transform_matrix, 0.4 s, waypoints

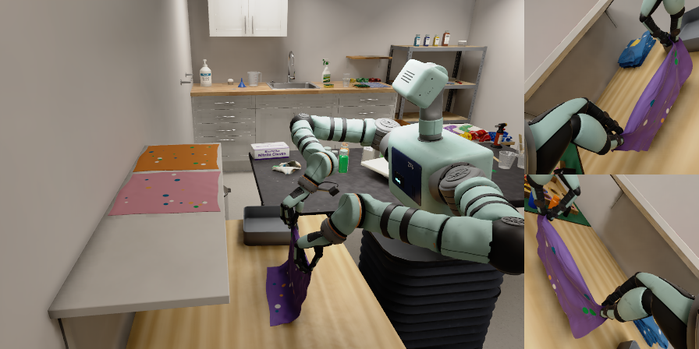R 478 48 957, 3 0 -100, 96 26 3, 0, tips 13 34 105, 17 45 106, 2 40 106. L 478 254 956, 2 -1 -100, -96 29 -2, 0, tips 12 -31 104, 19 -42 105, 2 -41 105. Base. Camera 673 964 1504, -11 -92 -38, -99 11 0
right matrix: -0.262 0.965 0.027 0.478 0.965 0.262 0.005 0.048 -0.002 0.027 -1.000 0.957; gripper: 0.000; thumb: 0.013 0.034 0.105; index: 0.017 0.045 0.106; middle: 0.002 0.040 0.106
left matrix: -0.294 -0.956 0.022 0.478 -0.956 0.294 -0.006 0.254 0.000 -0.023 -1.000 0.956; gripper: 0.000; thumb: 0.012 -0.031 0.104; index: 0.019 -0.042 0.105; middle: 0.002 -0.041 0.105
base: 0.000 0.000 0.000

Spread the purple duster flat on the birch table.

right matrix: -0.262 0.965 0.003 0.463 0.965 0.262 -0.005 0.047 -0.005 0.001 -1.000 0.929; thumb: 0.015 0.059 0.095; index: 0.017 0.028 0.099; middle: 0.004 0.032 0.101
left matrix: -0.304 -0.953 0.000 0.462 -0.953 0.304 -0.001 0.254 0.001 -0.001 -1.000 0.929; thumb: 0.015 -0.051 0.095; index: 0.016 -0.026 0.098; middle: 0.004 -0.033 0.101
